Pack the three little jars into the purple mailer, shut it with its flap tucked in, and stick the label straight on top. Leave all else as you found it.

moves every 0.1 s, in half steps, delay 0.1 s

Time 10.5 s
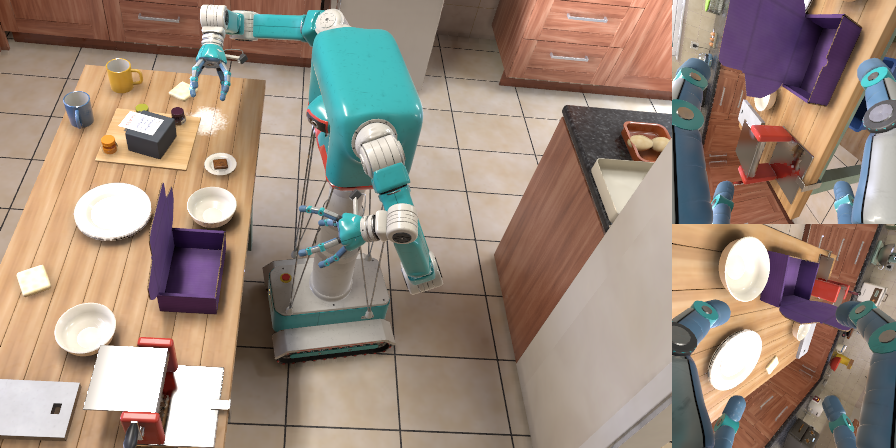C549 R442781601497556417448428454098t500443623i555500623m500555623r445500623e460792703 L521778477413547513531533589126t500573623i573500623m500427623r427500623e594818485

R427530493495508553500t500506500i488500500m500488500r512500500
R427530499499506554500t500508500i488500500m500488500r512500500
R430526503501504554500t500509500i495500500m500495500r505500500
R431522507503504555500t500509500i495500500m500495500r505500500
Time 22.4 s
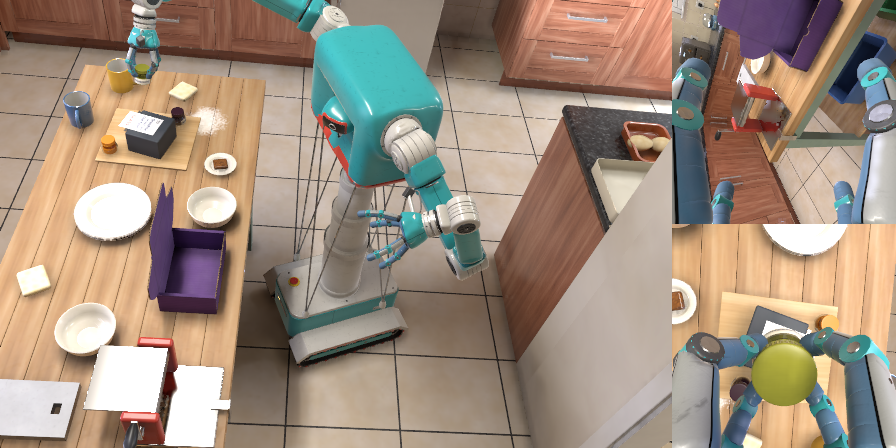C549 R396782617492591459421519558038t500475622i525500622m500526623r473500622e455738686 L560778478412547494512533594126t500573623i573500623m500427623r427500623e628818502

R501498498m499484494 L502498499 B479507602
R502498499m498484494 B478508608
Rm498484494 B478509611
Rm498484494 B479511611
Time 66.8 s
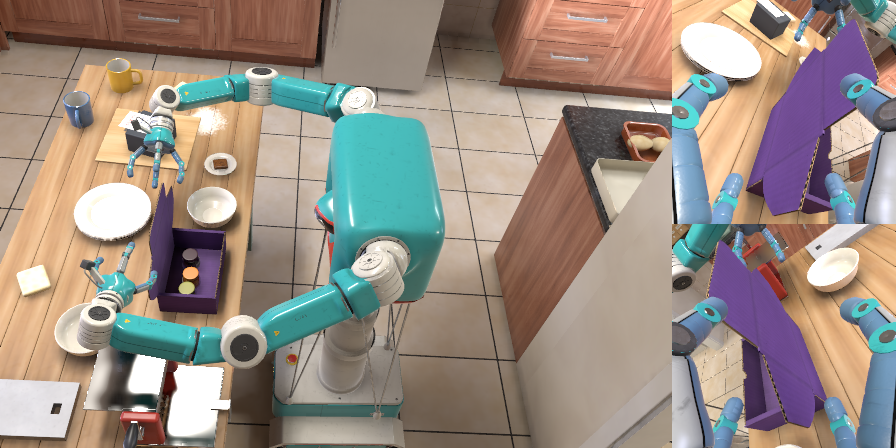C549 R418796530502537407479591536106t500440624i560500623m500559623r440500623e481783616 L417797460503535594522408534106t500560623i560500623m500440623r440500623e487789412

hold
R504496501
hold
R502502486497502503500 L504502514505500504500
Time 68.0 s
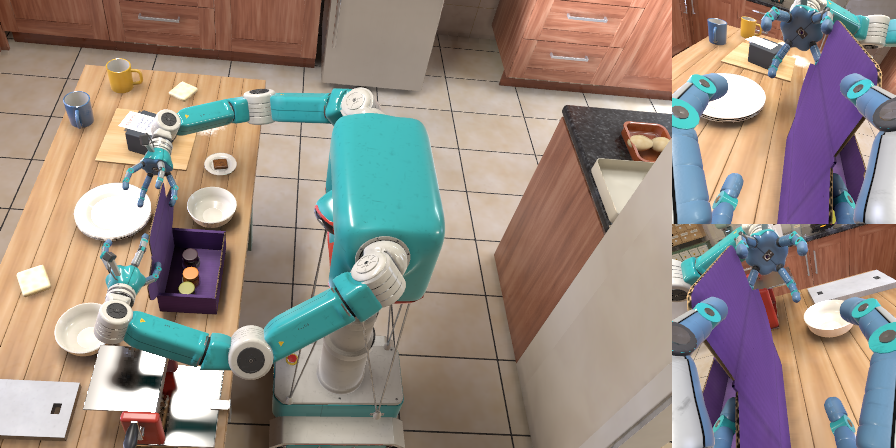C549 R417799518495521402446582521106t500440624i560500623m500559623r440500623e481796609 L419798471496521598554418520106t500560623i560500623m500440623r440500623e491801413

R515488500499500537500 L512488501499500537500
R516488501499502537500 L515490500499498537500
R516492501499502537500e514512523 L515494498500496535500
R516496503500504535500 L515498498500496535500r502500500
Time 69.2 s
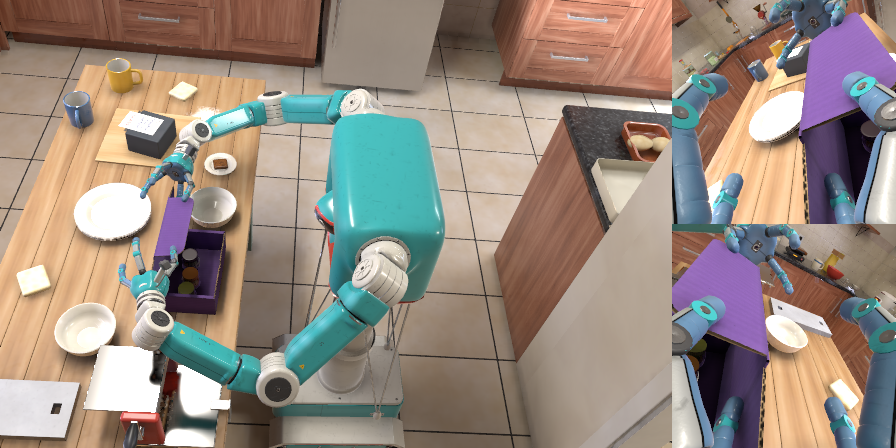C549 R426801520474517405409527530107t500438622i560500623m500559623r442500624e490806620 L427801469475517595592473529108t500562623i560500623m500440623r442500623e506818406

R505498506537506494500 L504496493464492496500t500497501
R504500507537508494500t500503501 L504498493464492494500r499500500
R504500507537508496500 L502496492464492494500
R503498505536506498500 L502494494464494496500t500496501
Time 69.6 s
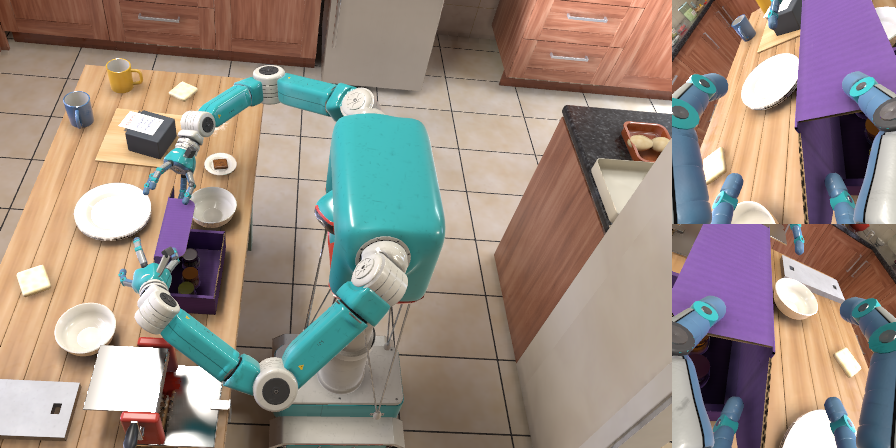C549 R426802521470543415412521541107t500439623i560500623m500559623r441500624e486788624 L428801468471542586589479541108t500561623i560500623m500440623r440500623e505810399

R501494502536502498500t500504501 L502490499465498498500e478460496
R500492500537500501500e480438475 L501488502465500500500t500497500
R499490498537498502500 L499488502464502502500
R499490496536496504500t500504500 L499486504464504502500
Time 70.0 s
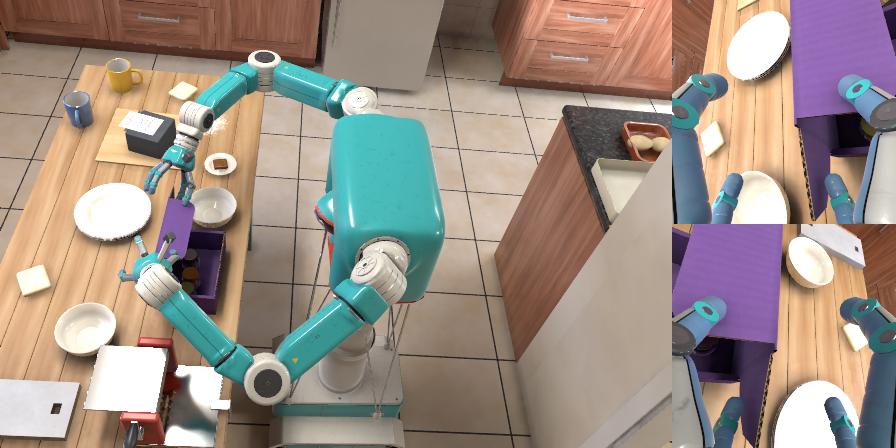C549 R426801522469564429413510547107t500439623i560500623m500559623r441500624e482774621 L428800467470564571588490547104t500558624i560500623m500440623r440500623e500800398

R499490496536496504500 L500486506464504502500t500500499
R499490496539496503500t500504500 L500486506464502502500t500501500
R499490496539496503500 L501486504464502502500t500502500
R499490496536496504500 L501486504464504502500
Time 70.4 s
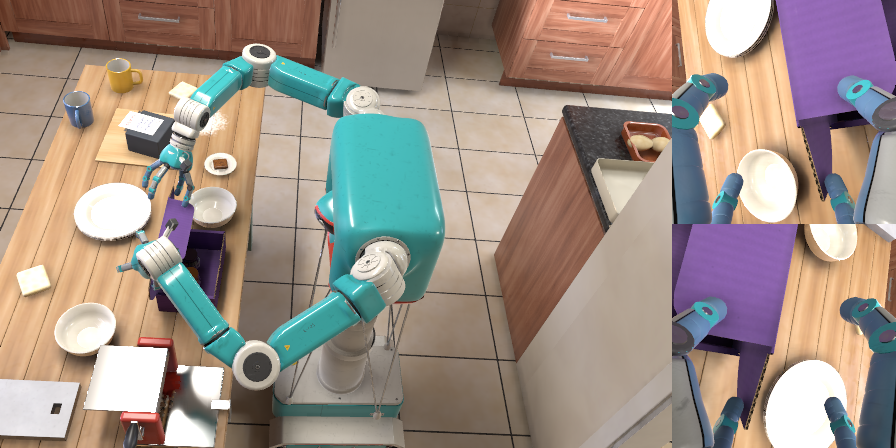C549 R426799521470580449411496546106t500440623i560500623m500559623r441500624e478763613 L427799468470580552589504546105t500558623i560500623m500440623r440500623e495790400

R501492496536496504500t500504501 L500488506464504502500t500501500
R500492494534492504500 L500488508468506503500
R499494489526486505500 L500490508476514503500
R498496487517478507500 L499494512484522506500
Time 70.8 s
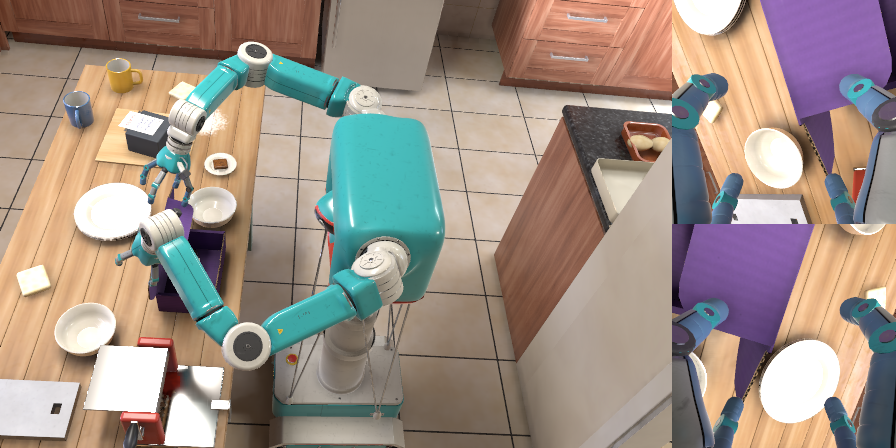C549 R426797520470590469410483539105t500441623i560500623m500559623r441500624e475755602 L427797469470590532591517539106t500559623i560500623m500440623r440500623e489781405

R498498485510470507500 L497496516490530507500
R497500482504466507500 L497496518496532507500
R496502484500466508500t500502500 L497496516501532504500
R497504489491474504500 L497500510510524503500
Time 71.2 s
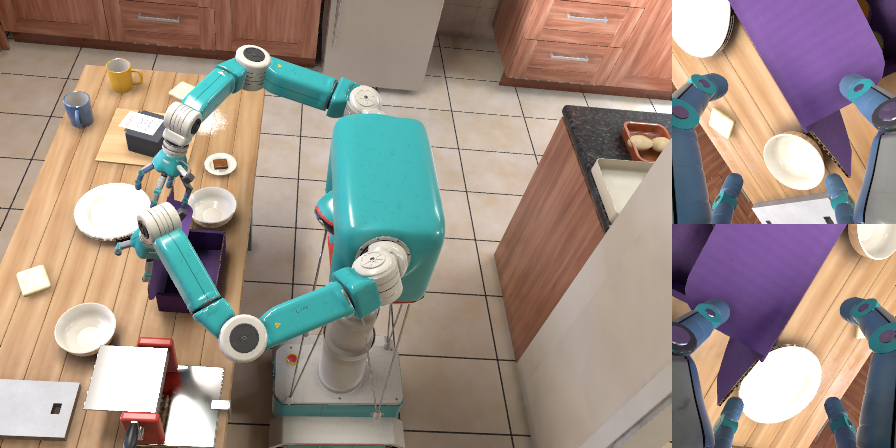C549 R425797517472591469404477518104t500442623i560500623m500559623r441500624e475755597 L426797472472590532596523517106t500560623i560500623m500440623r440500623e487778407

R499508498475488499500t500501500 L498506501523510499500
R498512506466498494500 L498510493531500493500
R500512506462502493500 L498512491536498492500
R499508504470502495500t500500501 L500508494528498496500
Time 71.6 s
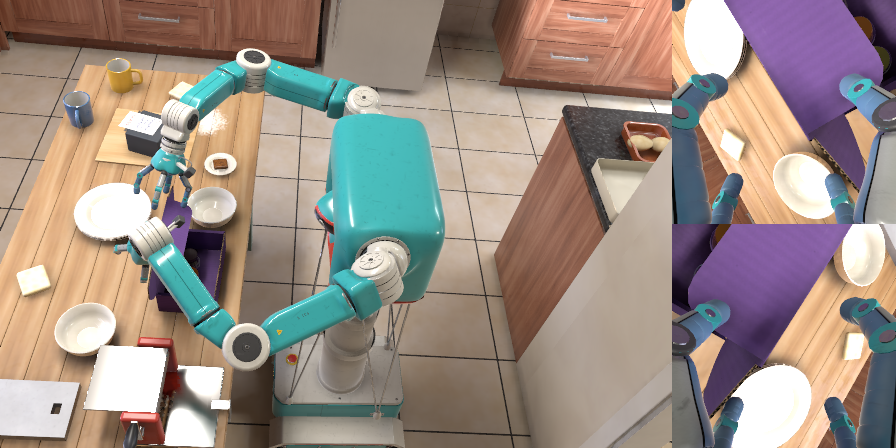C549 R424799517477584451403482514104t500442623i560500623m500559623r441500624e475761603 L426798472477584550597518514106t500560623i560500623m500440623r440500623e489783406

hold
R502500499
Rt500501500 L502498499500500500500
Rt500500499 L501498498
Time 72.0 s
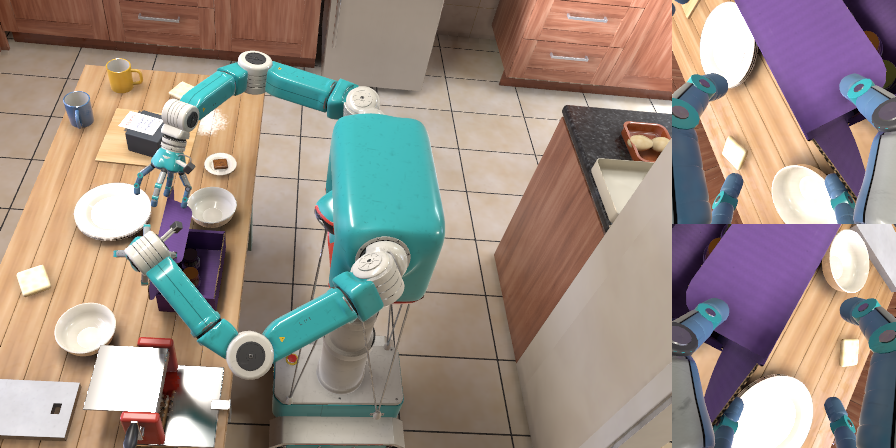C549 R424799518478580444402485516105t500441624i560500623m500559623r441500624e476765607 L426799472478579557597516516106t500560623i560500623m500440623r440500623e491787404

hold
hold
hold
R505502504495514496500t500509501i492500500m500492500r507500500 L505500497504488495500t500492500i492500500m500508500r509500500
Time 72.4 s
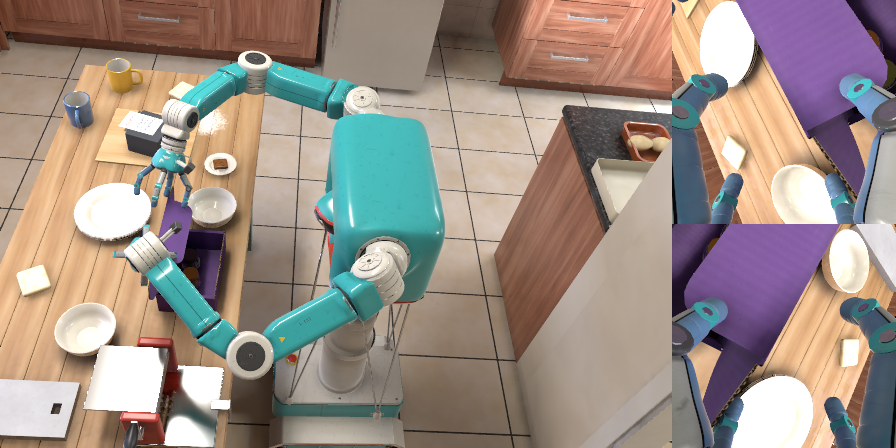C549 R424799518478580444403485516106t500440623i560500623m500559623r441500624e476765607 L425799472478579557597516516106t500560623i560500623m500440623r440500623e491787404

R510504509490528491500t500513501i489500500m500489500r510500500 L507506492507478490500t500488500i489500500m500511500r512500500
R512506510489532486500i489500500m500489500r510500500 L510508488510472486500i489500500m500511500r512500500e514520487
R512508510490530485500i489500500m500489500r510500500 L512508489511470484500t500493500i489500500m500511500r512500500
R512512508489528482500t500506500i489500500m500490500r511500500 L513510491512472481500t500495500i489500500m500511500r505500500
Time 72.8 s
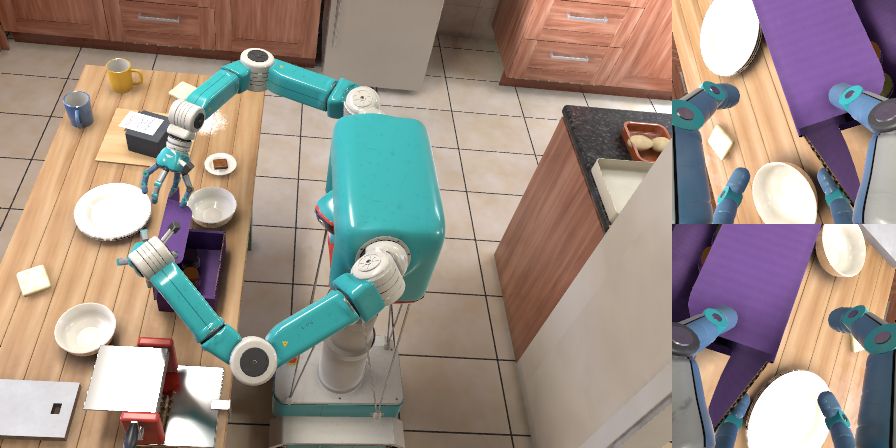C549 R426800520474579444407494535087t500448623i549500623m500549623r451500624e477765611 L427801470475578558594506533086t500550623i549500623m500451623r452500623e493789402

R513512506485524479500t500507500i495500500m500495500r504500500 L512512493513476479500t500494500i495500500m500505500r505500500
R512512503482522476500t500510500i495500500m500496500r505500500 L512512495516480475500t500492500i495500500m500505500r504500500
R512514501481520473500t500503500i499500500m500499500r501500500 L509512496518482474500t500502500i498500500m500502500r502500500
R511512499479516473500t500505499i490500498m500490498r509500498 L510514501519486472500t500498500i490500498m500510498r508500499
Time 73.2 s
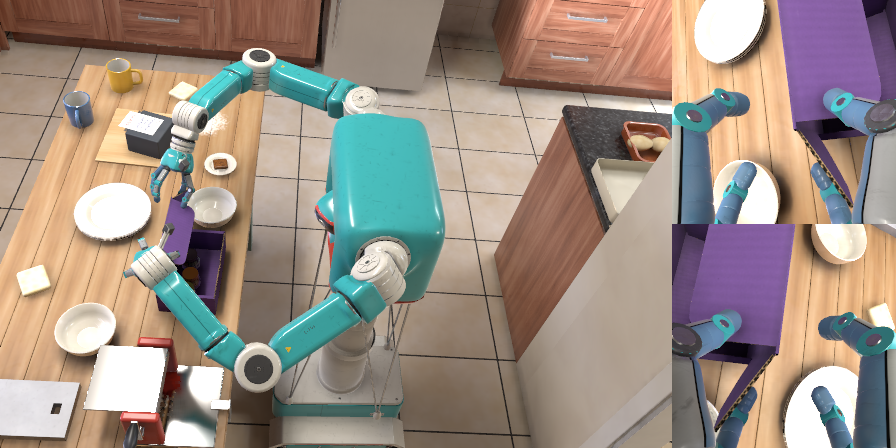C549 R428803521477577440414513550076t500452624i541500623m500541623r460500623e478768614 L429803468478576561587486548073t500546623i541500623m500459623r460500623e495792400

R512512495477512472500 L512514503521488473500
R510510493475510472500t500508500i490500499m500490499r509500499 L511512505522490473500t500493499i490500498m500510498r508500499
R511508491474508474500t500508500i493500499m500493499r508500499 L512512508524494474500t500493499i493500499m500507499r508500499
R511508491474506476500t500508499i494500499m500494499r508500499 L512512510526496474500t500492499i494500499m500506499r507500499
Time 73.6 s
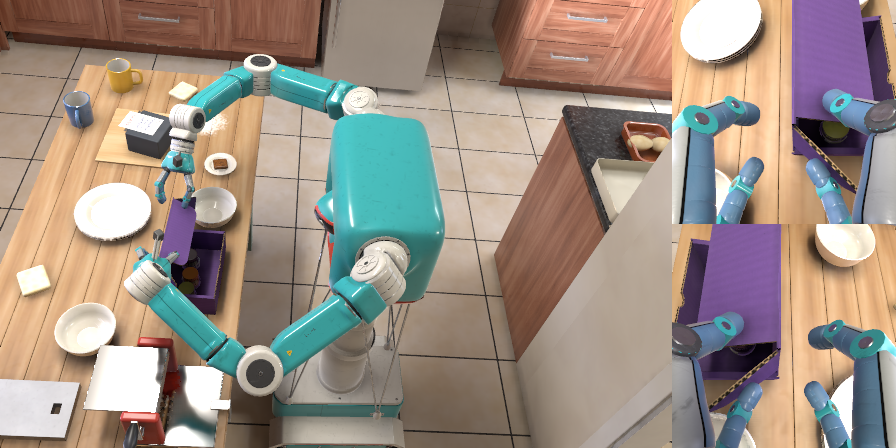C549 R430806521487570430424538552064t500454623i531500622m500532622r466500622e480774617 L431806468488570571577462551062t500544623i531500621m500469621r466500622e497796400

R509508490472504475500t500508499i495500499m500495499r507500499 L509512511526496474500t500493500i495500500m500505500r507500500
R508506488470502475500t500508500i496500500m500496500r507500500 L507510510526500474500t500494500i495500500m500505500r507500500
R507506490471498479500t500507500i496500500m500496500r506500500 L507510510525504480500t500494500i495500500m500505500r506500500
R515506492479496494500t500506500i496500500m500496500r506500500 L516510511520506495500t500494499i495500499m500505499r506500499
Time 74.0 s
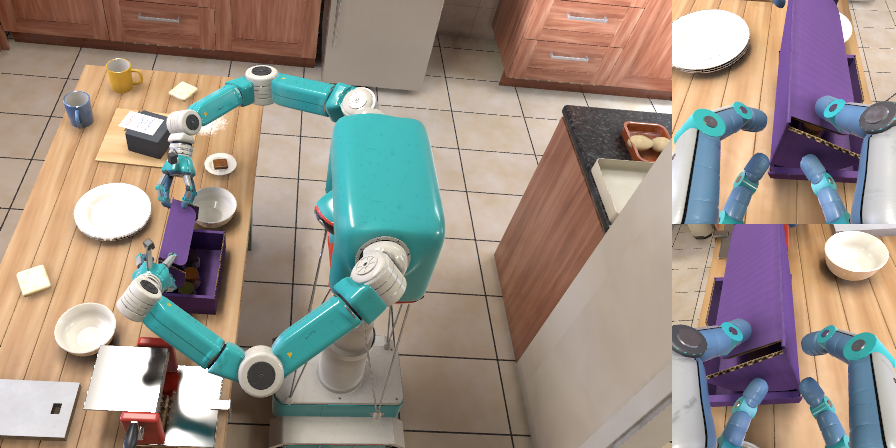C549 R432808520498557418433560544052t500460623i526500621m500526621r473500621e481783617 L433808470500556583567439542050t500539623i525500621m500475621r473500621e497801402

R523506492486498511500t500506500 L525510507513504512500t500495500i498500500m500502500r503500500
R531506494493500525500t500503500i500500501m500500501r500500501e518510530 L530512505505502526500t500498500i501500501m500499501r500500501
R535508496496500534500t500502500i502500501m500502501r498500501 L532512503501500534500t500499500i503500501m500497501r498500501
R535512494498500537500t500501500i503500501m500503501r497500501 L532516503500500535500t500499500i504500501m500496501r496500502
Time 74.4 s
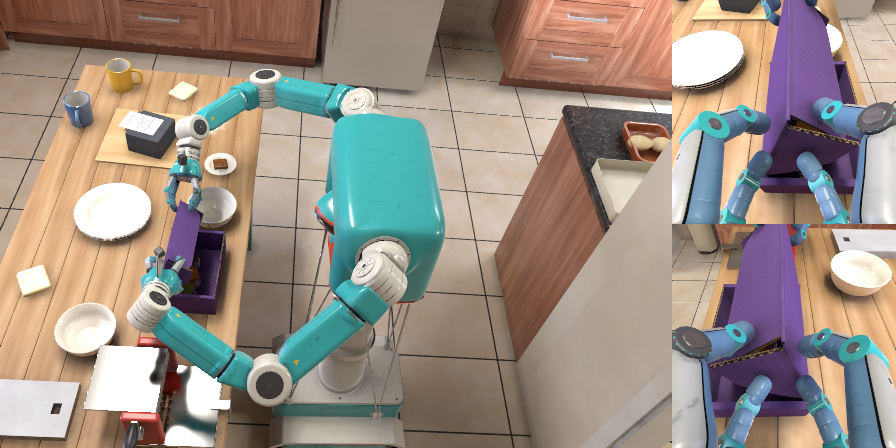C549 R437810519494551414426556538048t500463623i523500622m500524622r476500621e484789621 L438810470496549587574443535047t500537623i523500621m500477621r476500621e502807400

R533514493498500537500i503500501m500503501 L532518505499502537500t500499500
R533516495498502537500t500500499m500503501r496500502 L532520505501502540500t500499500i503500501m500497501r496500502
R531518494498502537500i502500501 L530522505501500538500r496500502e552544492
R528518496498500535500i502500500r496500502 L528522504499500537500t500499500e551544496
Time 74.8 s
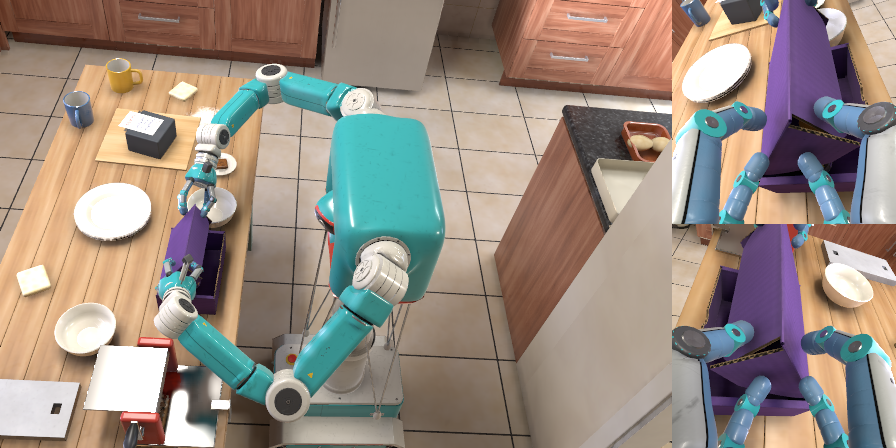C549 R443814519480548414414534538052t500462623i526500623m500527623r476500621e488789627 L444813470483546587587465535051t500538623i527500622m500473622r475500621e512814395

R528518496498498535500t500500501m500501500 L526524503499500537500i501500500m500499500
R526522495496500536500m500501500 L524526503499500537500r497500501
R524522495496500536500r497500501 L522528504499502537500t500499500i501500500m500499500
R523522494498498537500t500501500 L520528504501502538500
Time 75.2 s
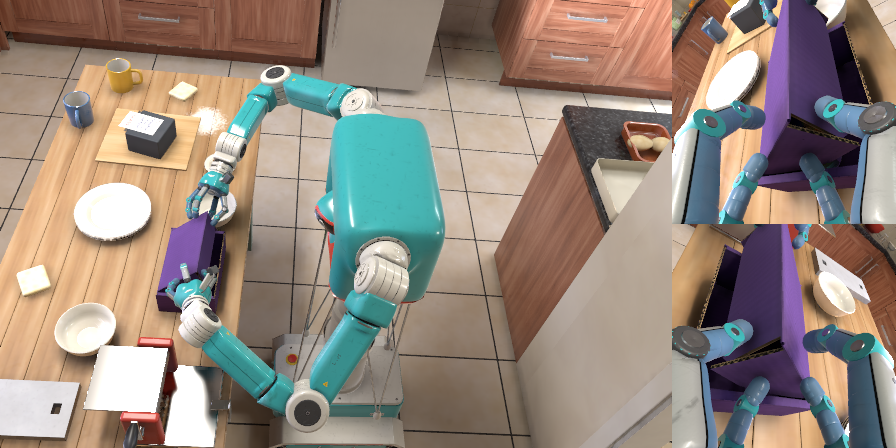C549 R448819519469541414408509538053t500461623i528500623m500528623r474500622e492793631 L450818470471540587593490535053t500539623i528500623m500472623r472500622e524823394

R520522495498500537500 L518530503501500538500t500499500
R520524495496500536500 L518532503499500537500
R518524497496500534500 L516530503500500535500
R511514497498500522500 L508518502500500523500
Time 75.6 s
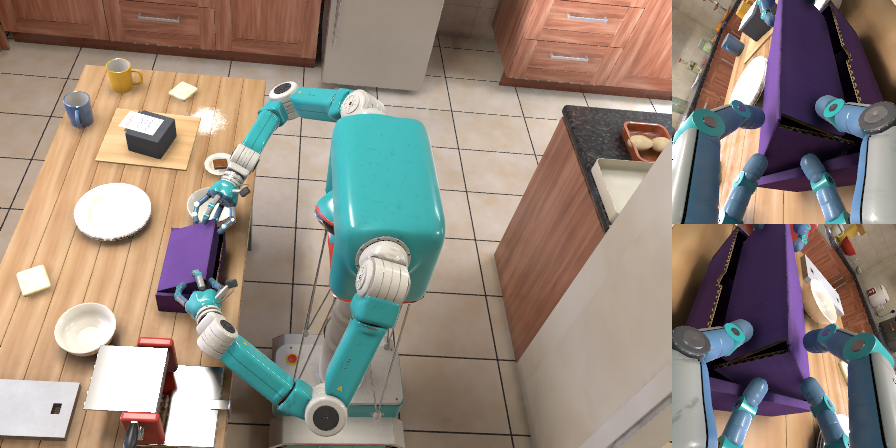C549 R452825519460531414409485537054t500461623i528500623m500528623r472500622e500807632 L453825470462530587592515535054t500539623i528500623m500472623r472500622e535830396

hold
Lr495500501
Rr496500502
R503500497499500498500r497500501 L501504502t500499500r496500501
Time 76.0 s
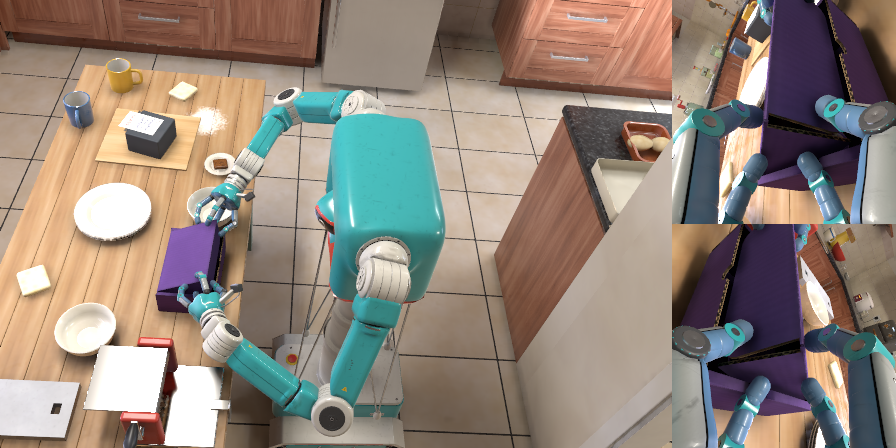C549 R453826519457529414410478538054t500461623i529500623m500529623r475500622e503812631 L454826470460528587591521536054t500539623i529500623m500472623r475500621e538833397

R509500496505506489500r499500500 L508502502493494490500r498500501
R516500496512514481500t500499500i501500500m500501500 L514500502485488481500t500501500i501500500m500499500r499500500
R521498498517518476500t500498500i502500500m500503500r496500500 L518496501481486478500t500502500i502500500m500498500r497500500
R523496499518518474500t500496500i503500500m500504500r495500501 L521494500482484476500t500503500i504500500m500496500r496500500
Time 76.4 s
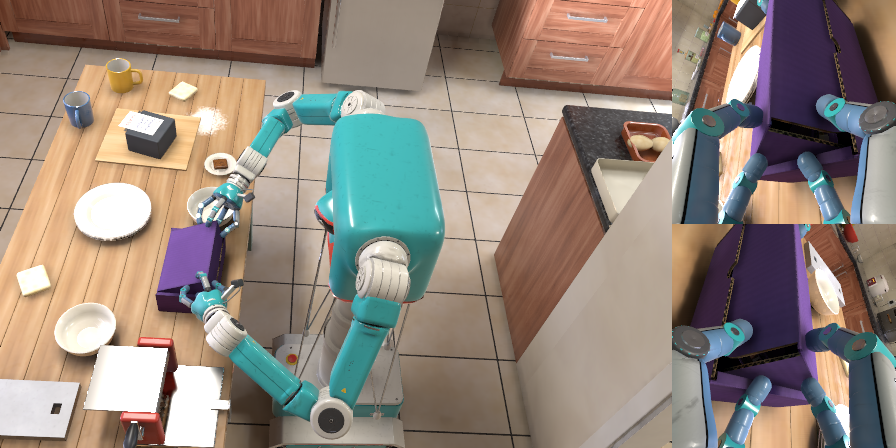C549 R454827519455539420411484543055t500460623i530500623m500529623r476500621e503814630 L456826470458538582591515540055t500540623i529500623m500471623r475500621e538830394

R521498500516516473500t500495500i504500500m500505500r494500501 L518498497485484475500t500505500i505500500m500495500r495500501
R518504503516514473500i511500500m500510500r483500502 L516502494485486475500i512500500m500489500r487500501
R519508506519514472500t500500499i511500500m500509500r480500502 L516506494485488473500t500500499i512500500r485500502
R520510504517512470500t500502500i509500500r478500502 L516510494486490471500t500497500i510500500m500493500r483500502
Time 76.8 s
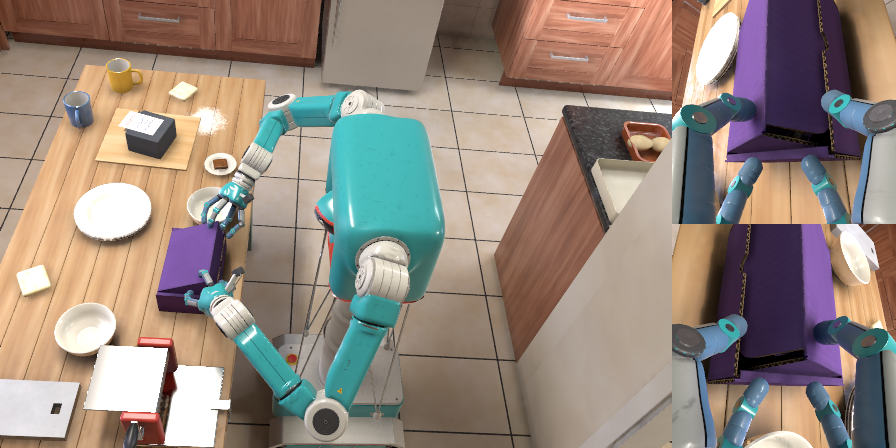C549 R458828520455557432415495552067t500456623i539500623m500537623r472500621e499813625 L459827469458556572587503548068t500545623i538500623m500464623r470500621e535825390

R520514502517510470500r477500502 L516512494486492471500i502500500r482500502
R517510505517510470500r496500500 L516508494486492471500r494500500e472486502
R517510505519508470500t500501500i498500500r504500500 L516510496488494471500i497500500r501500500
R513508504519508470500i496500500 L514510496488494471500i496500500r504500500
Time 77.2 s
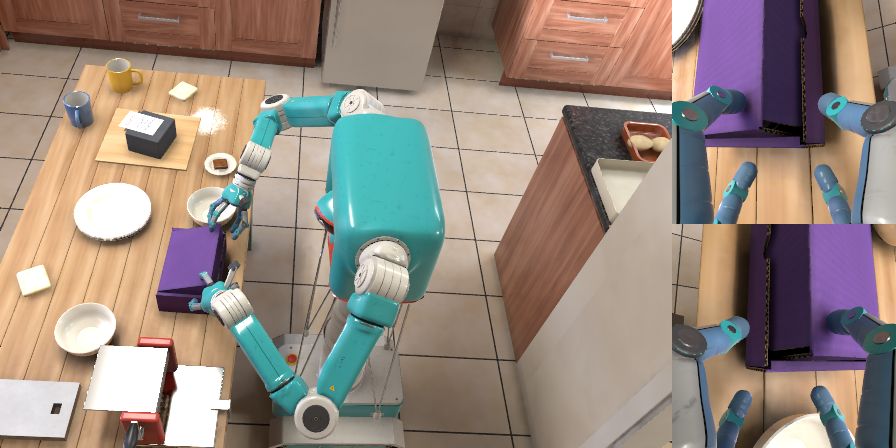C549 R462831521465575444420507559069t500458623i549500623m500541623r453500623e494810621 L463830468468572562583490554069t500542623i545500623m500459623r455500623e529822390

R512508501521508471500i494500500 L514510496486496471500
R510510501521506473500i492500500 L511510499485496473500i496500500
R508514500520504475500i492500500 L508514500488496476500i496500500
R508516500516502480500i491500500 L508518500491498481500
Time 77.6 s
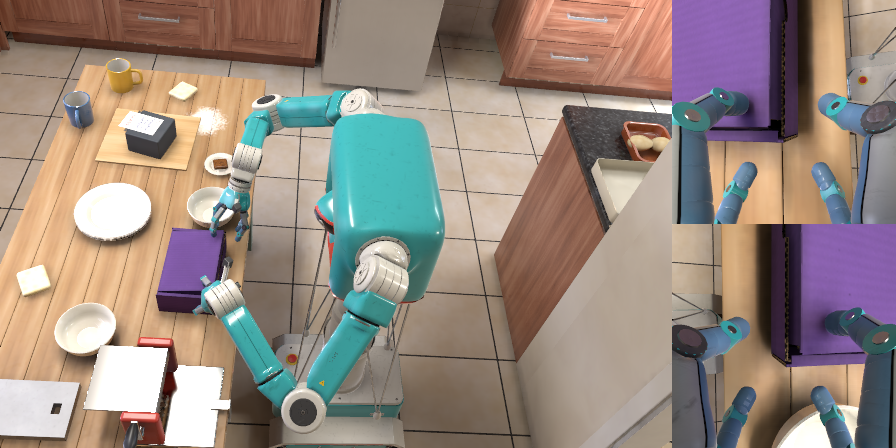C549 R464834522480588457425515565069t500458623i547500623m500541623r458500623e488806614 L465833467482583553578479559069t500542623i542500623m500459623r458500623e522818391

R506510502510502488500i491500499 L506512500493500488500i501500500
R504502501i491500499 Li501500500
hold
hold
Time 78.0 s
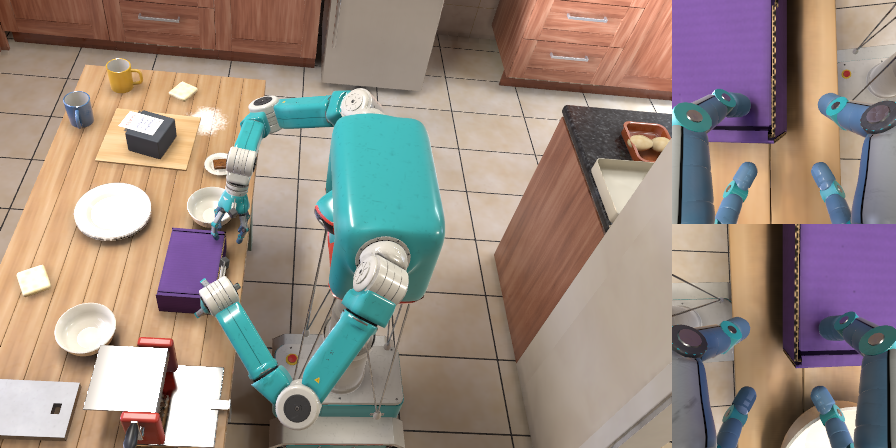C549 R465836522486592463427516567069t500458623i542500623m500541623r458500623e486805611 L466836467489586550576475560069t500542623i541500623m500459623r458500623e519817392

R501472511 L500470492
R500446521i495500500 L499444481502498501500
R499434525492500498500i501500501 L501434475507494498500
R500436527483502495500i504500501 L502434473514490496500
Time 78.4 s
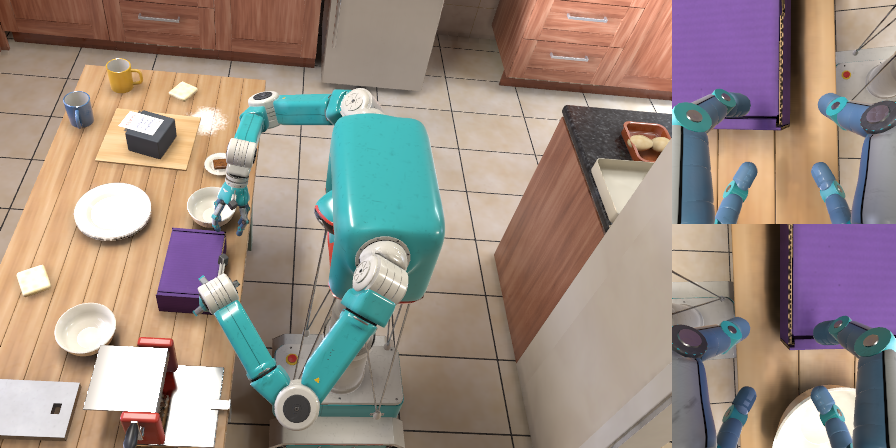C549 R465829525486592462428517567069t500458623i537500622m500541623r458500623e485802612 L466829464488585551575474560069t500542623i541500623m500459623r458500623e518814390

R501440534473504494500 L499434468520484495500
R497442539467504492500 L497434462524478495500e527496481
R498444541465502492500 L495434455528476496500
R495444544462504493500i501500500 L494434450528476496500
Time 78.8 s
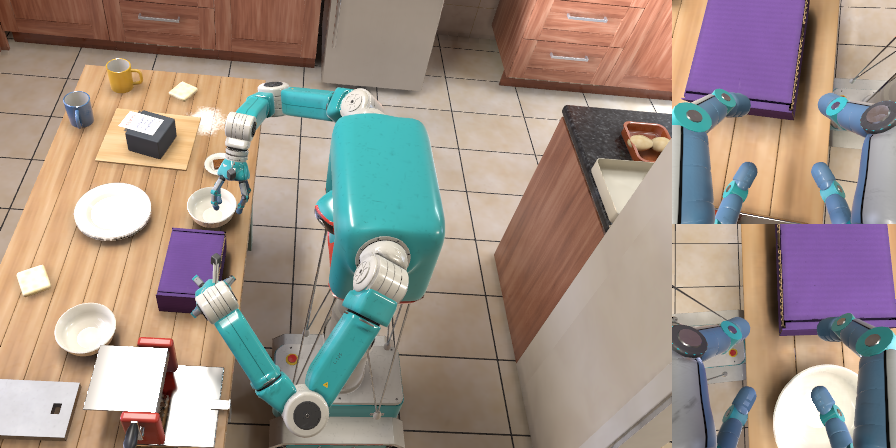C549 R465816532490582444430534563069t500458623i541500623m500541623r458500623e490800624 L465815457484577562566462565069t500542623i541500623m500459623r458500623e521811386

R495444546462504493500 L496440451528478496500
R493446544467504492500 L497452460526480495500
R496466528478504496500 L500474477516486496500
L500492492
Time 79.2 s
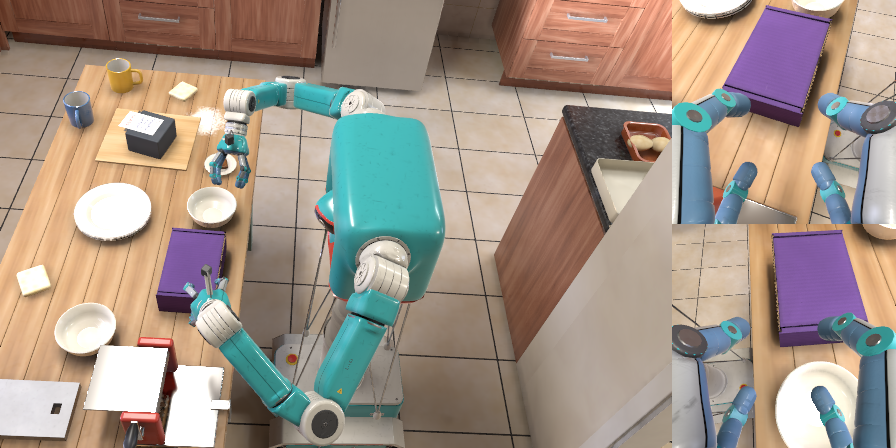C549 R464804541491566425434553554069t500458623i541500623m500541623r458500623e501802636 L464803447476565572553447565069t500542623i541500623m500459623r458500623e528810382

hold
L500498500
hold
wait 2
R502498499
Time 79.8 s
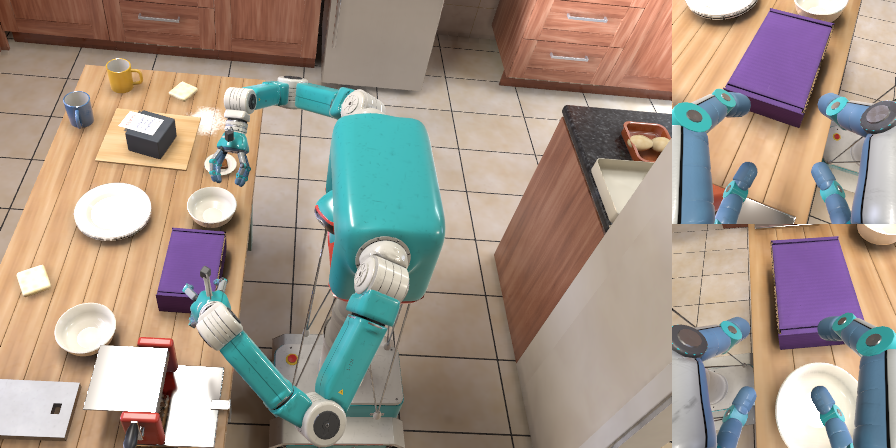C549 R463804541491565424435554553069t500458623i541500623m500541623r458500623e502803637 L464803447475564573553446566069t500542623i541500623m500459623r458500623e529811382

hold
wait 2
Le505488491
Le515460471
Le520438460
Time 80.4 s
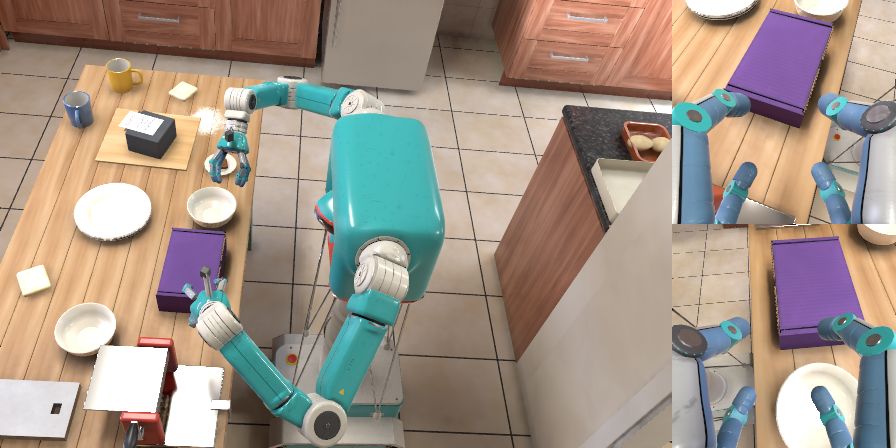C549 R464804541491565424435554553069t500458623i541500623m500541623r458500623e502803637 L464803447475564573553446566069t500542623i541500623m500459623r458500623e529810381

L502496499e522428461
Le520426466
L501496498e519428472
Le514432479
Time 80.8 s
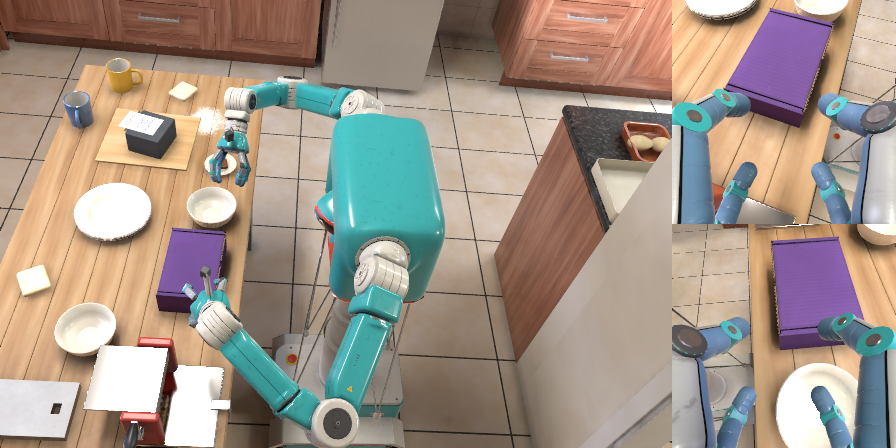C549 R464804541491565424435554553069t500458623i541500623m500541623r458500623e502803637 L464803447476564573553446566069t500542623i541500623m500459623r458500623e534795373

Le513432483
Le512434487
L502496501499500502500e509440492
L501496498e508456494
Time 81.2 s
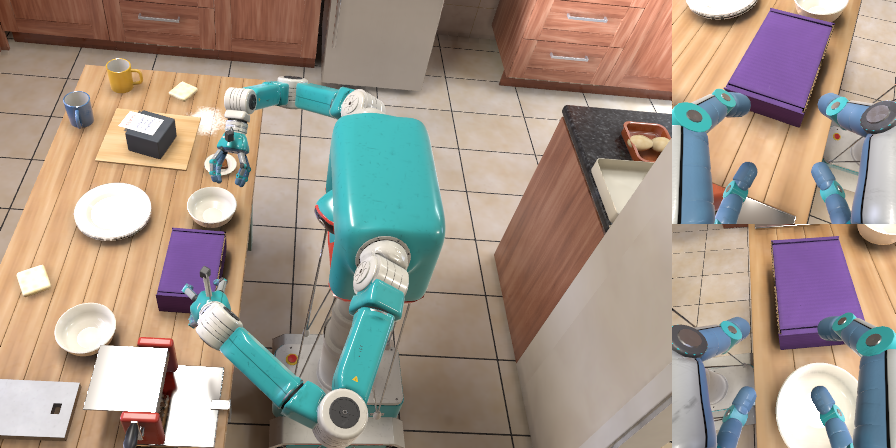C549 R464804541491565424435554553069t500458623i541500623m500541623r458500623e502803637 L464803447476564573553446566069t500542623i541500623m500459623r458500623e536780369

hold
hold
hold
hold
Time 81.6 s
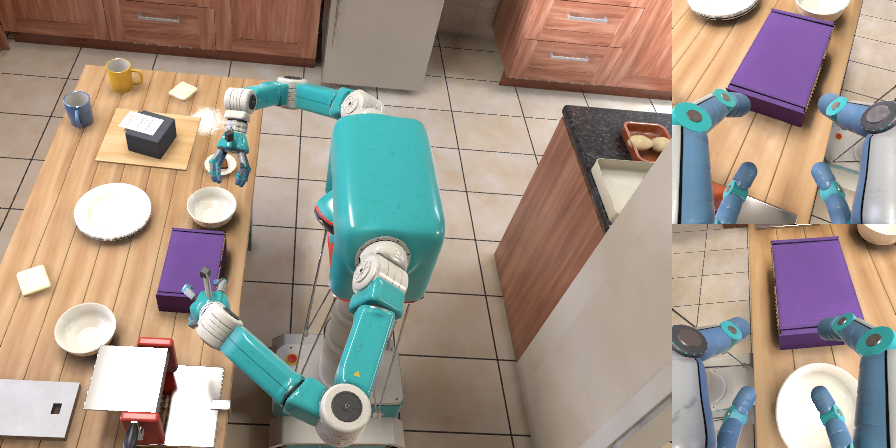C549 R464804541491565424435554553069t500458623i541500623m500541623r458500623e502803637 L464803447475564573553446566069t500542623i541500623m500459623r458500623e537774368

hold
B500500497
B500500490
B500500480
B500500470
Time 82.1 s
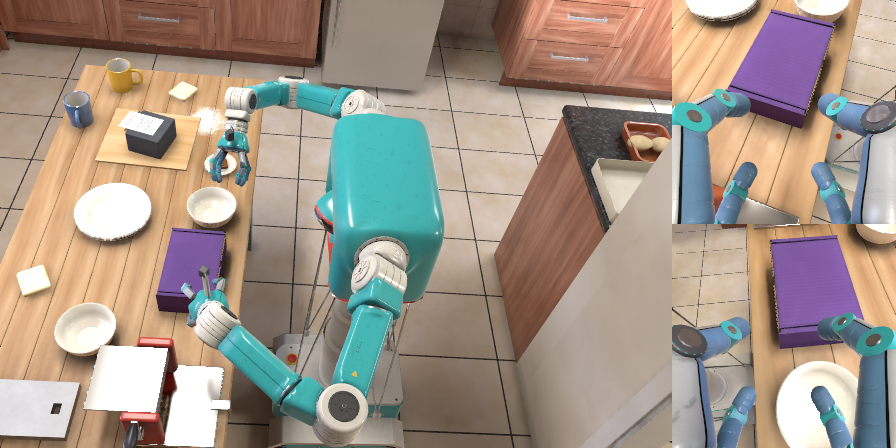C549 R464804542490565424435554554069t500458623i541500623m500541623r458500623e503803637 L462803448477564573554446565069t500542623i541500623m500459623r458500623e536774368

L501496502 B500499463
R501498502 L499498502 B500498457
B500497451
B500495443
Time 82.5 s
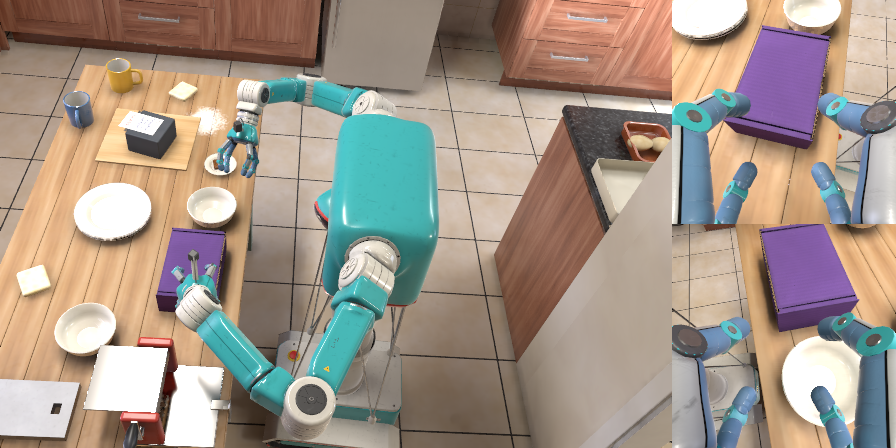C549 R468804553482565426442554561069t500458623i541500623m500541623r458500623e516803642 L456803459485564575561446558069t500542623i541500623m500459623r458500623e521774371

L502498501 B500494438
L499498502 B499492434
B499490428
B500488424
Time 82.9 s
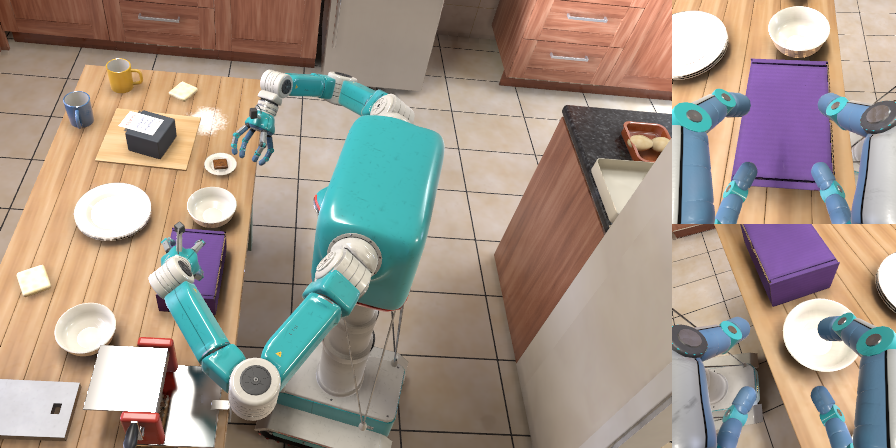C549 R476804568468565431454554571069t500458623i541500623m500541623r458500623e539803646 L447803478499564577571446546069t500542623i541500623m500459623r458500623e496775379

R501498502 B501486421
L499498502 B502484420
B503481420
B503479421
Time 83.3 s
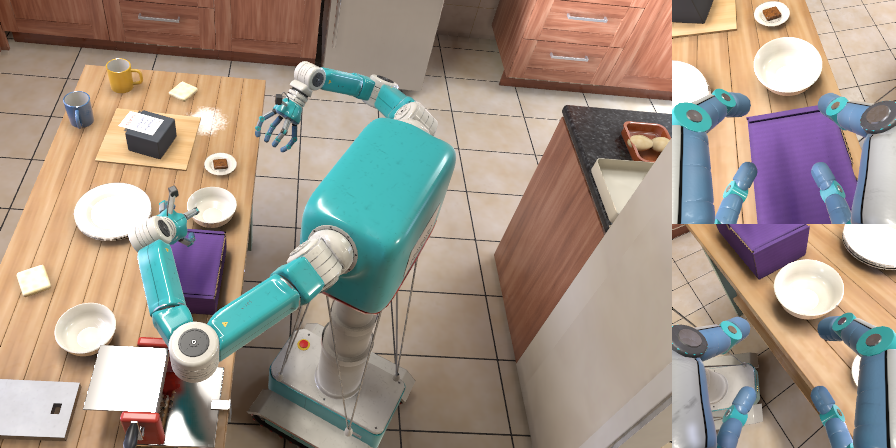C549 R492804585452565440473554580069t500458623i541500623m500541623r458500623e571803646 L441803505518564575580446528069t500542623i541500623m500459623r458500623e465775397

B503477423
B504474426
B504472427
L501498502 B503470438
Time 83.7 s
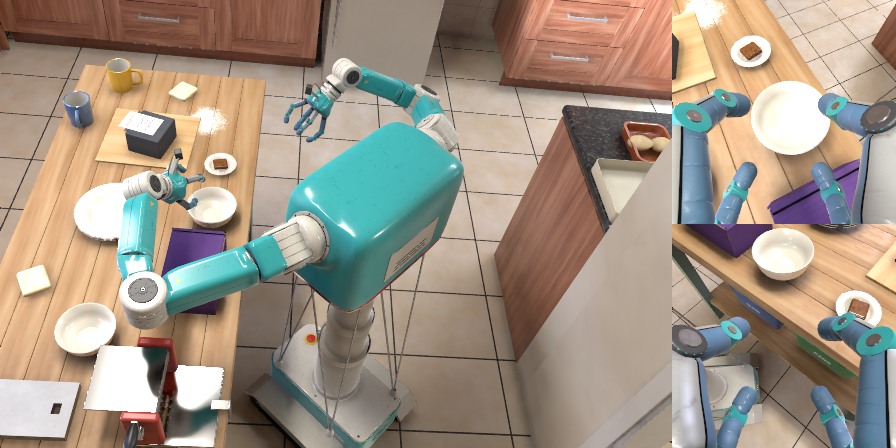C549 R511804600438565455494553584069t500458623i541500623m500541623r458500623e603803638 L442803536536564568584446506069t500542623i541500623m500459623r458500623e437775424

B502468441
B502466439
B502464446
B501462455
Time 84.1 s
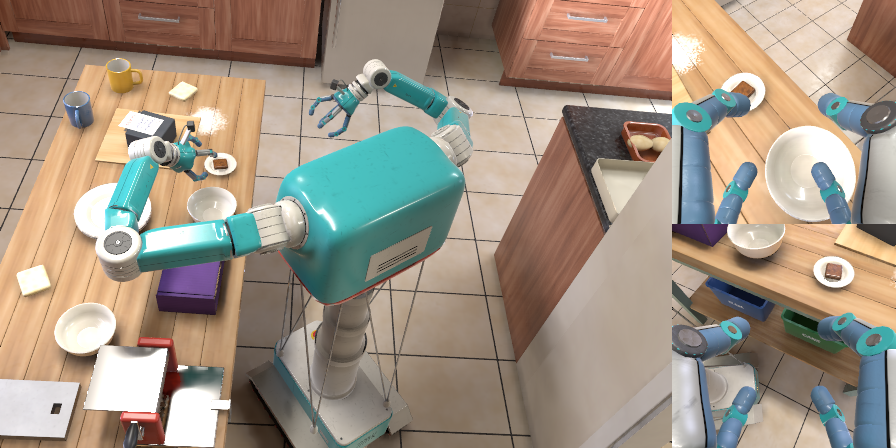C549 R528804608431565468512554584069t500458623i541500623m500541623r458500623e627803626 L447803559549564559584446489069t500542623i541500623m500459623r458500623e419775453

B501461459
B500458468
L500498500 B500457476
B499456477
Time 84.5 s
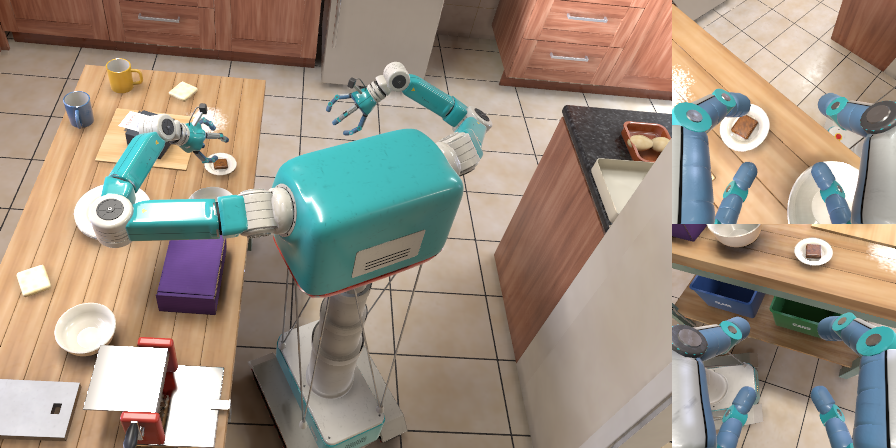C549 R539804612427564478523554581069t500458623i541500623m500541623r458500623e641803615 L452803575557564551581446478069t500542623i541500623m500459623r458500623e410775474

B499455488
B498454494
hold
R501496496
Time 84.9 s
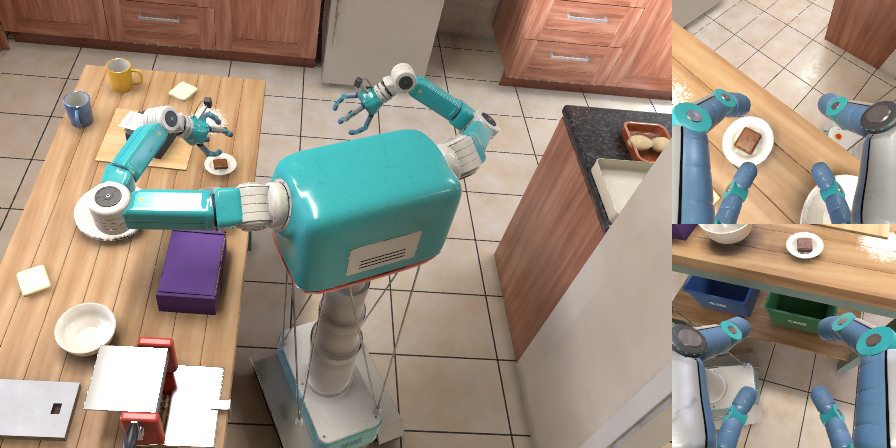C549 R543804613426565481526554580069t500458623i541500623m500541623r458500623e646803611 L454803580559564549580446474069t500542623i541500623m500459623r458500623e407775483

hold
hold
L501498498
hold
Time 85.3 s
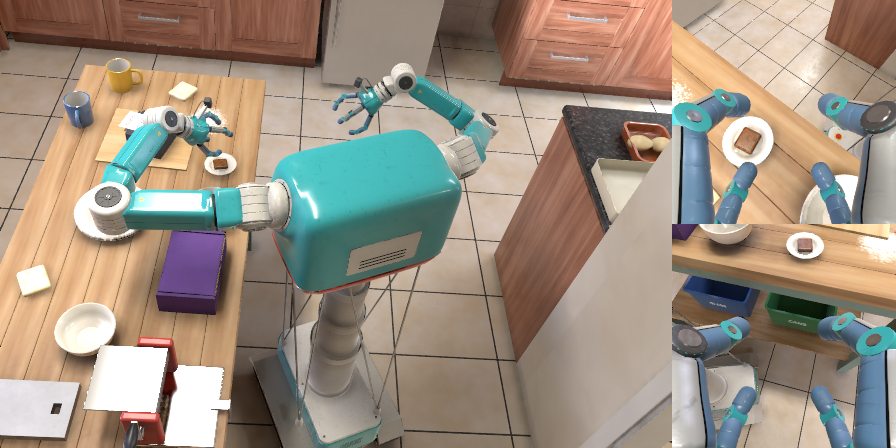C549 R542804613426565481526554580069t500458623i541500623m500541623r458500623e646803611 L454803580559564549580446474069t500542623i541500623m500459623r458500623e407774483

hold
hold
B500500500
B504500495
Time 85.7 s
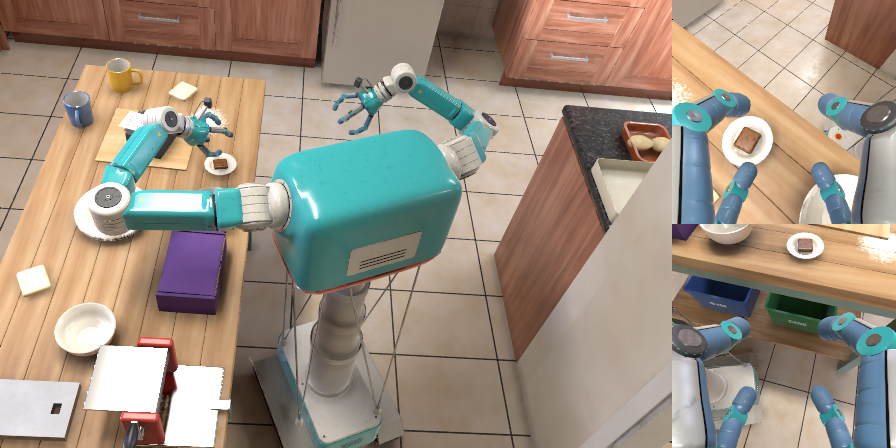C549 R542804613426565481526554580069t500458623i541500623m500541623r458500623e645803611 L454803579559564549580446474069t500542623i541500623m500459623r458500623e407774483

B514500478
B526499462
R504502509 B538500465
L497500503 B549500453
